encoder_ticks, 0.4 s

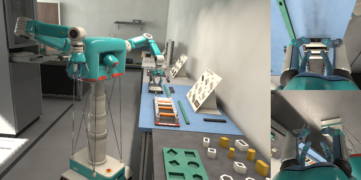R joints 66 117 -60 122 112 -86 -101, 302 -481 303, 1 -1 -100, -57 82 -1, 42, tips 0 -28 123, 28 0 123, 0 27 123, -28 0 123. L joints 25 104 -51 127 -95 60 -68, 282 460 104, 0 0 -100, -26 -97 0, 42, tips 0 27 123, 28 0 124, 0 -28 123, -27 0 123. Torso joints 481. Base. Camera 1125 -1227 559, -51 81 -27, 83 55 6
2803,3375,1366,3431,3319,1072,897,42,0,-28,123,28,0,123,0,27,123,-28,0,123,2329,3229,1471,3497,969,2729,1271,42,0,27,123,28,0,124,0,-28,123,-27,0,123,481,0,0,2048

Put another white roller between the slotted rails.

2803,3374,1367,3431,3318,1071,898,42,0,-27,123,28,0,123,0,27,123,-27,0,123,2230,3378,1383,3428,1096,2524,1029,42,0,27,123,28,0,124,0,-28,123,-27,0,123,481,0,0,2048
